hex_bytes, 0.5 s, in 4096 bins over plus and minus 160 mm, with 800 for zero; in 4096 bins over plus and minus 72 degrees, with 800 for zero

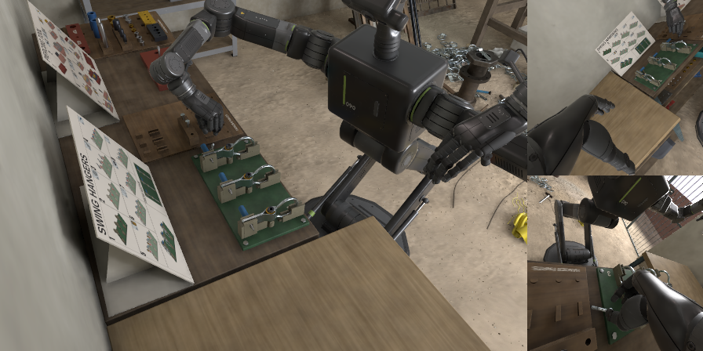R -139 798 977, -1 100 -5, 98 0 -22, 5, tips 15 32 124, 16 61 125, 7 43 75, -10 40 66, -22 39 60. L 381 549 583, 0 100 0, 98 0 22, 96, tips 15 12 123, 21 -106 124, 4 -106 125, -13 -107 122, -28 -104 102. Base. Camera 861, 2 71 71, 100 -2 0

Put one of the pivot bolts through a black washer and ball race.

81380A8947FB84762BF188008008008008008008008008008008008008008008007FB800802800800800000800800800800800800800800800800800800800800800800800800
